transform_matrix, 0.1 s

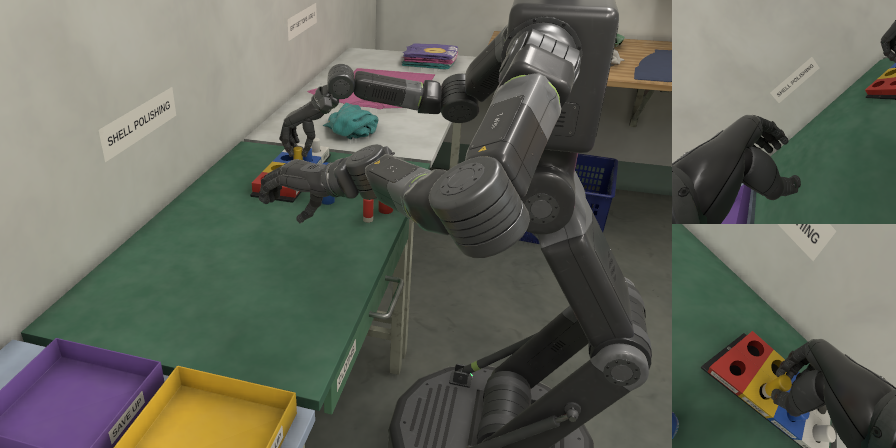R 591 -224 872, 6 1 -100, 99 13 6, 18, tips 15 29 124, 21 62 126, 4 63 125, -12 55 122, -27 58 109. L 425 256 981, 47 -12 -87, -85 22 -49, 51, tips 15 -14 124, 21 -80 126, 4 -79 126, -12 -80 121, -28 -82 109. Base. Camera 11 1246 1553, 27 -83 -50, -95 -30 -1
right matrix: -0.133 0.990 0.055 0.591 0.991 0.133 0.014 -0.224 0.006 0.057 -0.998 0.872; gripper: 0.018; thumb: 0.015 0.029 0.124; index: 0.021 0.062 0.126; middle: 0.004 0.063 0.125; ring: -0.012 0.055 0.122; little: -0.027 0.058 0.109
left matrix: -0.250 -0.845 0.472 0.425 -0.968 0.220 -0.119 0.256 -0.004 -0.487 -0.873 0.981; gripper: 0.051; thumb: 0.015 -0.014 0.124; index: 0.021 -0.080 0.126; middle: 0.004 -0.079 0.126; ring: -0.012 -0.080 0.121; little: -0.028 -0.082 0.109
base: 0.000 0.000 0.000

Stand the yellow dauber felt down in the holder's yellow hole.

right matrix: -0.133 0.990 0.055 0.590 0.991 0.133 0.013 -0.224 0.006 0.056 -0.998 0.869; gripper: 0.003; thumb: 0.016 0.036 0.122; index: 0.021 0.057 0.124; middle: 0.004 0.059 0.124
left matrix: -0.250 -0.844 0.474 0.425 -0.968 0.220 -0.119 0.256 -0.004 -0.488 -0.873 0.981; thumb: 0.015 -0.013 0.124; middle: 0.004 -0.080 0.126; ring: -0.012 -0.081 0.121; little: -0.027 -0.082 0.109
